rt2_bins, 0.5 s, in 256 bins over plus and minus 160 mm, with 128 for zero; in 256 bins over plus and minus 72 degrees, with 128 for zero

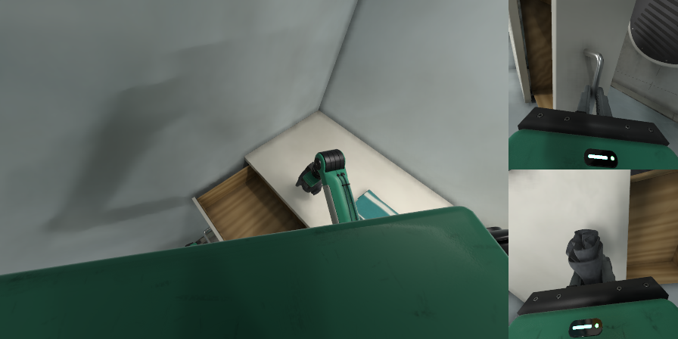R 454 -292 913, 17 1 -99, -49 87 -8, 24. L 299 157 716, 36 -66 -66, -33 57 -75, 12. Base. Camera 121 -9 1610, 52 -8 -85, -14 -99 0

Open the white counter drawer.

0 116 153 126 128 130 128 200 128 128 128 128 128 128 242 128 128 128
